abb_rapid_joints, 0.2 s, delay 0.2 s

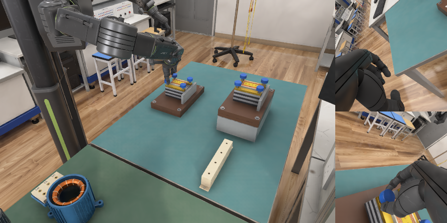R joints 90 52 -115 108 114 -38 -53, 435 -133 109, -1 0 -100, 0 100 0, 9, tips 10 24 105, 16 55 105, 5 38 59, -8 34 53, -17 33 48. L joints 102 82 -115 125 65 -44 30, 453 289 181, 0 0 -100, -93 38 0, 16, tips 14 -20 90, 14 -59 92, 5 -36 62, -8 -34 55, -18 -33 50. Torso joints 740. Base. Camera 354 -1074 617, 7 81 -58, 99 -11 -3
T_ROB_R: MoveAbsJ [90.2,52.3,-115.3,107.9,113.7,-38.2,-52.7], vmax, fine, tool0;
T_ROB_R: g_MoveTo 9.4;
T_ROB_R: Set_thumb [9.7,24.2,105.0];
T_ROB_R: Set_index [15.6,54.9,105.3];
T_ROB_R: Set_middle [5.1,37.5,58.8];
T_ROB_R: Set_ring [-8.4,33.9,53.3];
T_ROB_R: Set_little [-17.4,33.2,48.2];
T_ROB_L: MoveAbsJ [102.1,82.4,-115.5,125.3,65.1,-44.2,30.5], vmax, fine, tool0;
T_ROB_L: g_MoveTo 15.7;
T_ROB_L: Set_thumb [13.7,-19.5,90.1];
T_ROB_L: Set_index [14.0,-59.5,91.7];
T_ROB_L: Set_middle [5.5,-36.2,62.0];
T_ROB_L: Set_ring [-8.0,-33.9,55.3];
T_ROB_L: Set_little [-18.2,-33.2,49.8];
Set_torso [739.9];
Set_base [0.0,0.0,0.0];

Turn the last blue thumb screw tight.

T_ROB_R: MoveAbsJ [90.3,52.4,-115.4,108.1,113.6,-38.2,-52.6], vmax, fine, tool0;
T_ROB_R: g_MoveTo 14.1;
T_ROB_R: Set_thumb [13.6,20.0,103.8];
T_ROB_R: Set_index [11.4,60.3,105.0];
T_ROB_R: Set_middle [5.1,37.5,58.0];
T_ROB_R: Set_ring [-8.4,33.8,53.2];
T_ROB_R: Set_little [-17.0,33.2,48.4];
T_ROB_L: MoveAbsJ [102.1,82.4,-115.4,125.4,65.0,-44.2,30.5], vmax, fine, tool0;
T_ROB_L: g_MoveTo 15.4;
T_ROB_L: Set_thumb [13.8,-19.4,90.1];
T_ROB_L: Set_index [13.5,-58.8,91.7];
T_ROB_L: Set_middle [5.5,-36.2,62.1];
T_ROB_L: Set_ring [-8.0,-33.9,55.4];
T_ROB_L: Set_little [-17.9,-33.1,49.2];
